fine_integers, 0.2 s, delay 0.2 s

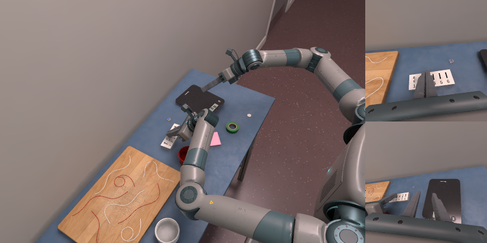R 727 -276 153, 66 30 -69, -2 -91 -41, 38. L 779 -22 43, 69 7 -72, 10 -99 0, 2. Base. Camera 309 614 1049, 35 -55 -76, -86 -51 -2
72713,-27624,15260,-25657,2292,-9551,3813,77930,-2192,4290,-28739,-1466,-11558,193,0,0,0

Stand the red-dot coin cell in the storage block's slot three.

72715,-27620,15263,-25657,2293,-9549,3813,77943,-2087,4097,-28739,-1470,-11566,42,4,-7,-3
